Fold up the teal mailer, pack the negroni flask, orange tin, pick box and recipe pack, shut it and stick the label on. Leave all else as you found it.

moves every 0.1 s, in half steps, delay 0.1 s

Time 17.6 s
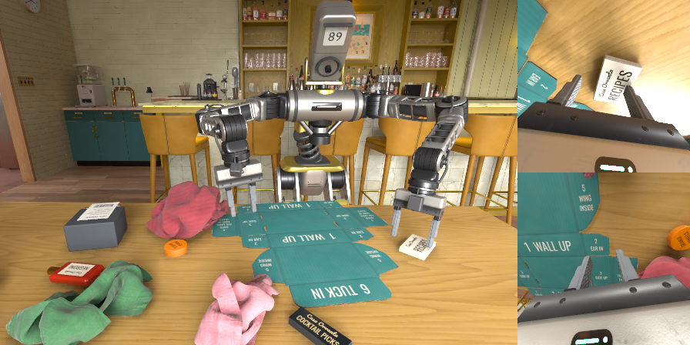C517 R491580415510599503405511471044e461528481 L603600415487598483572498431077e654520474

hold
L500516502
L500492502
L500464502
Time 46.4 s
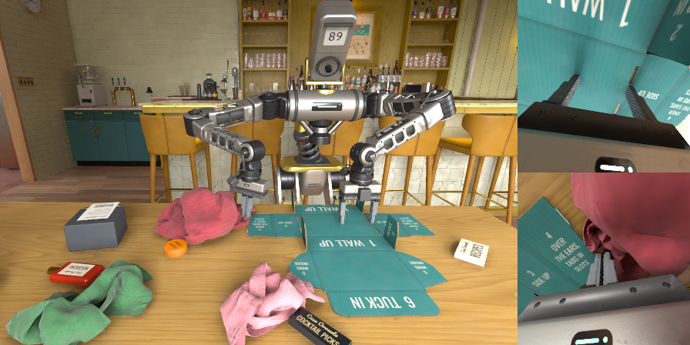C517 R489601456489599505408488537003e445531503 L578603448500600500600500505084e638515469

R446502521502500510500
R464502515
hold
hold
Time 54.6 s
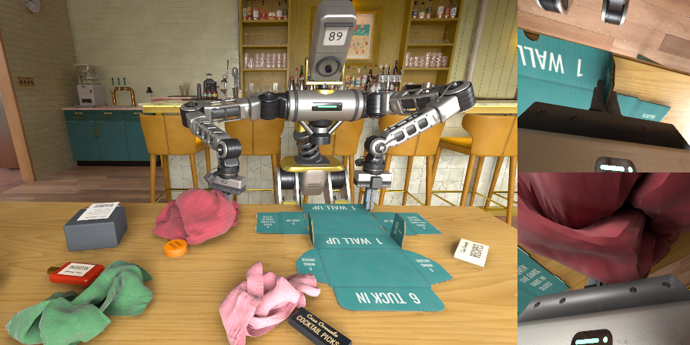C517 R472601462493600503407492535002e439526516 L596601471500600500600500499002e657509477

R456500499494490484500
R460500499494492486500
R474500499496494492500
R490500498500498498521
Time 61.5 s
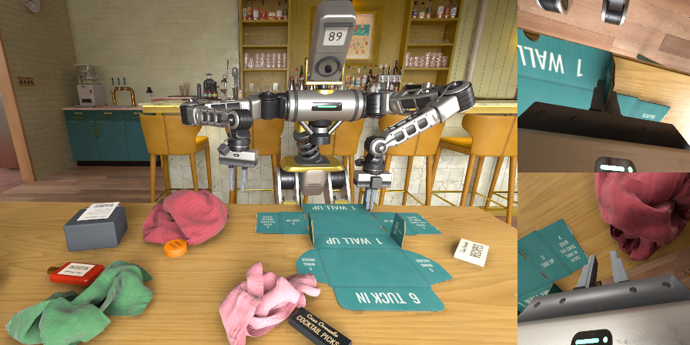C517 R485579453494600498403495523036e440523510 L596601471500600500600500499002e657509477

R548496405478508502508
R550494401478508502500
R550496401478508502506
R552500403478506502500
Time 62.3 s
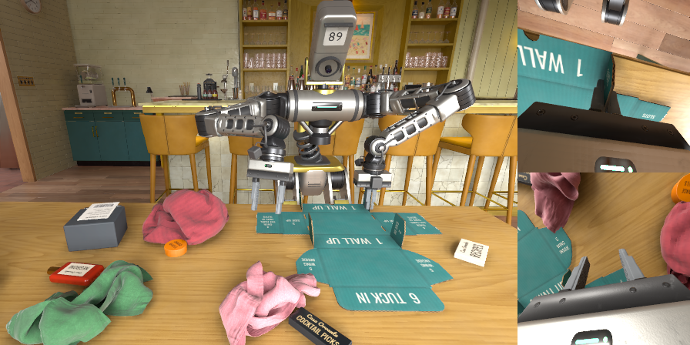C517 R508579409487594467406499534059e464529478 L596601471500600500600500499002e657507477

R556518407478504506506
R556518407480504508500
R554516411480504508500
R548514421482504506500
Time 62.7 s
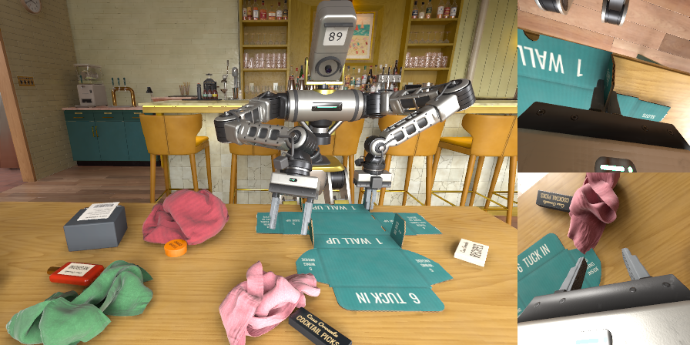C517 R521582390481587454407499537065e482532468 L596601471500600500600500499002e657507477

R539514435484504504500
R521508462490502504500e542498489
hold
hold
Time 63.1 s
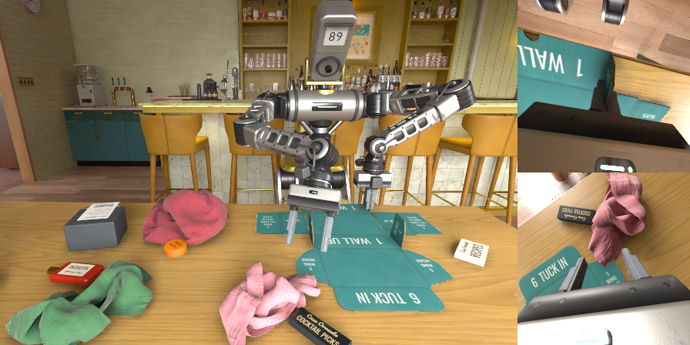C517 R526584381478583449408499539065e493533465 L596601471500600500600500499002e657507477

hold
R500502500
hold
R500504498
R496522490
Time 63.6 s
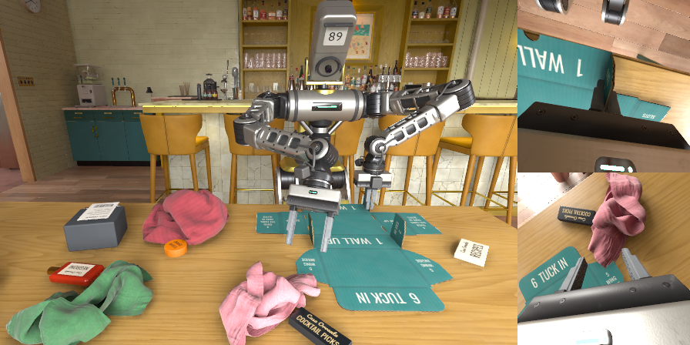C517 R526584381478583449408499539065e493533465 L596601471500600500600500499002e657507477

R492540480
R492552478
R492550480
R496546488
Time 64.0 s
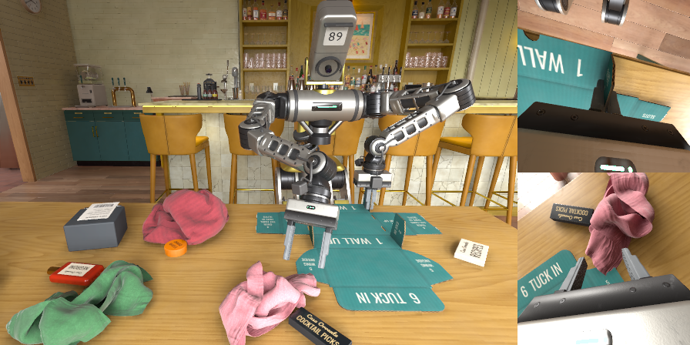C517 R524594376478583449408499539065e498537465 L596601471500600500600500499002e657507477

R500540494
R500532500
R500522500
R500512500
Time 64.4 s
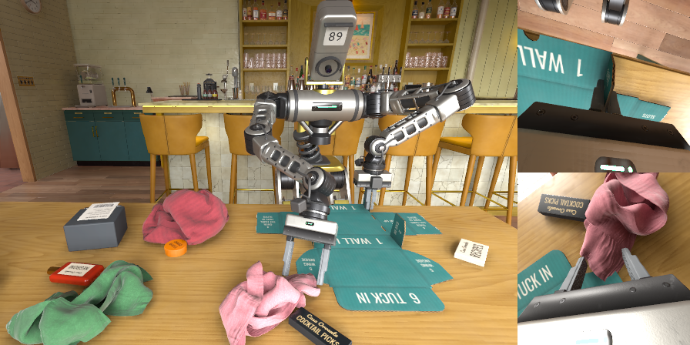C517 R524601376478583449408499539065e501540465 L596601471500600500600500499002e657507477

hold
hold
R500500500500500500468
hold
hold
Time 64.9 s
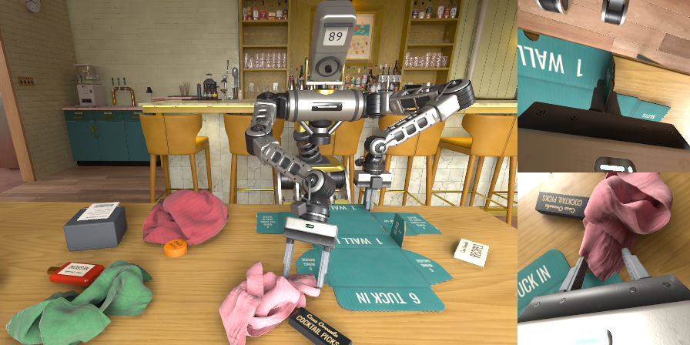C517 R524602376478583449408499539050e501541465 L596601471500600500600500499002e657507477

hold
hold
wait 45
R500500500500500498490
R500500500500500498490
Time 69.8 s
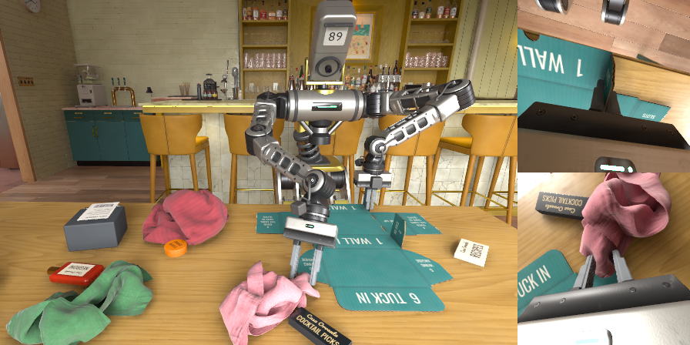C517 R524602376478583449408499539033e501541465 L596601471500600500600500499002e657507477

R498502500500500500490
R500502500500500500490
R500500500500500500493
R500500500500500500494
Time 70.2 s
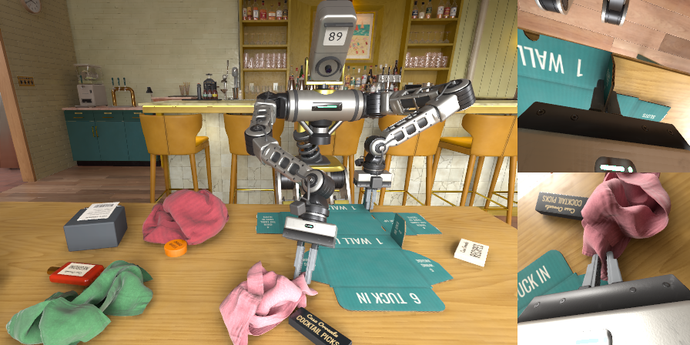C517 R524602376478583448408500539004e501541465 L596601471500600500600500500002e657507477

hold
R500502500500500500495
hold
hold
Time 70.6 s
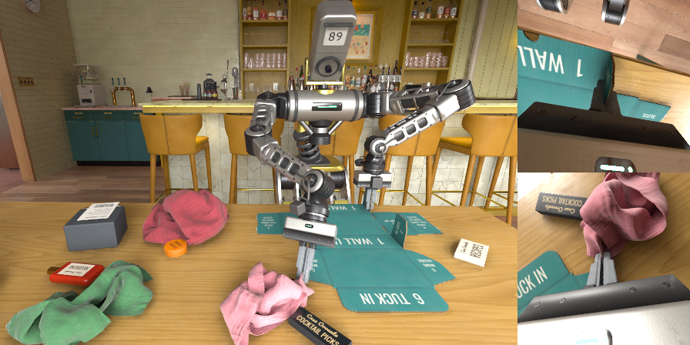C517 R524602376478583448408500539003e501541465 L596601471500600500600500500002e657507477

hold
R500510500
R500516500
R500518500
hold
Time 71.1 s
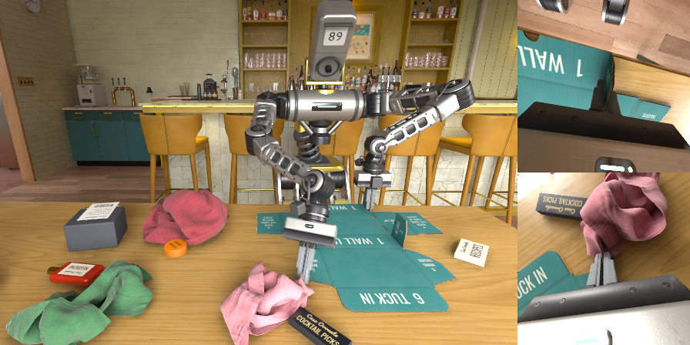C517 R524602376478582448408500539003e501541465 L596601471500600500600500500002e657507477

hold
R500518502 L506500508
L512500516
L516500520e520508512
L518500518e524512513
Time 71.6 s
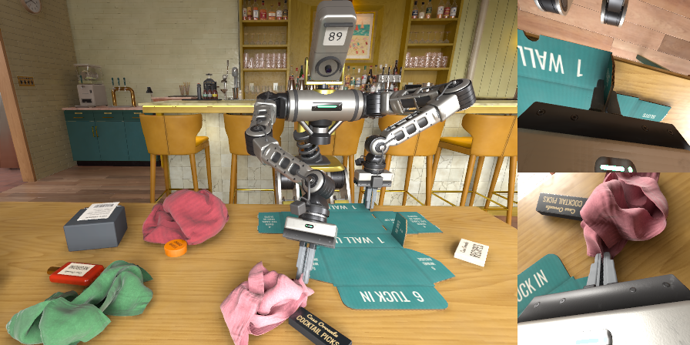C517 R524602376478582448408500539003e501541465 L598601473500600499600500500002e659508478

L520502522e528514515
L518502522e526516515
L516500520
L516500518
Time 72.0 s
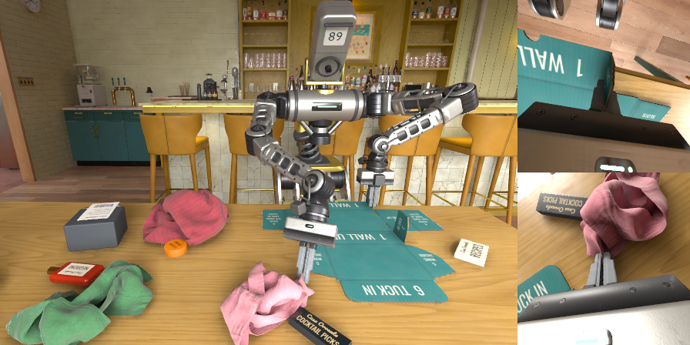C517 R524602376478582448408500539003e501541465 L601601478500600500600500499002e665511481

L516500518
L516500516e520510516
L510500510
hold
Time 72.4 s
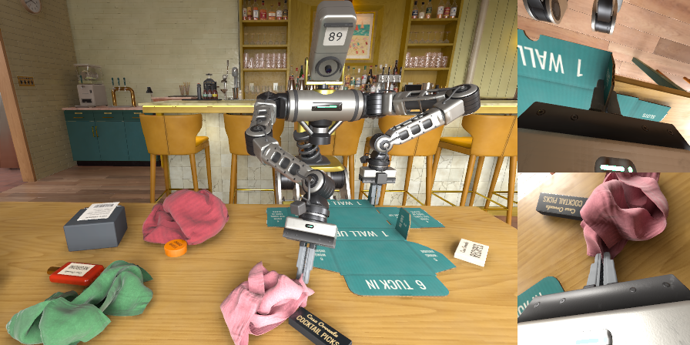C517 R524602376478582448408500539003e501541465 L605601482500600500600500499002e668512484

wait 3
L500502498
L502502496
hold
hold
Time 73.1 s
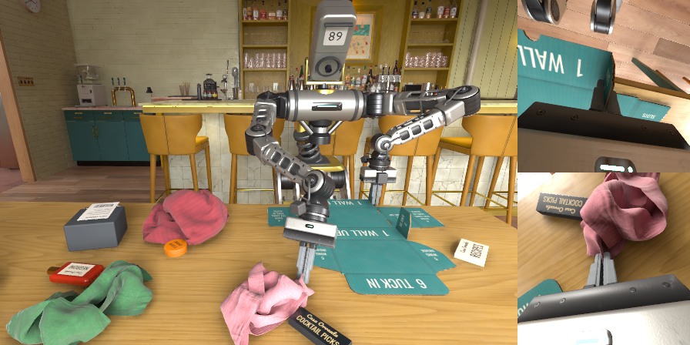C517 R524602376478582448408500539003e501541465 L605601482500600500600500499002e669512484

hold
R492504500502496500500 L496500490500498500500
R484492500502492500500 L494500482
R468486497500486500500 L492500478500496500500
